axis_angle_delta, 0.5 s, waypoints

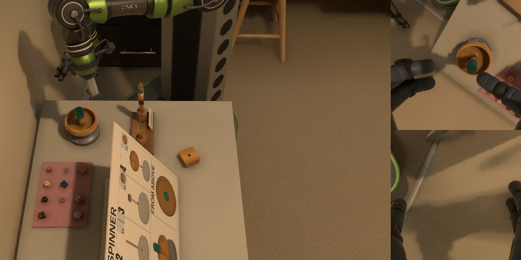R 288 -173 661, 49 0 -87, 86 -15 49, 126, tips 0 -75 146, 12 74 147, -12 74 147. L 441 90 966, -7 -23 -97, 28 93 -24, 47, tips 0 33 130, 12 -31 130, -12 -31 130. Base. Camera 900 814 1961, -46 -34 -82, -67 74 6

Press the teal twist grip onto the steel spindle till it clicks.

right thumb: 0.0 0.0 0.0; index: 0.0 0.0 0.0; middle: 0.0 0.0 0.0
left position: -2.2 -0.4 1.6; rotation: -0.30 0.95 -0.11 0.4; gripper: 4.7; thumb: 0.0 0.0 0.0; index: 0.0 0.0 0.0; middle: 0.0 -0.1 0.0
base: 0.0 0.0 0.0
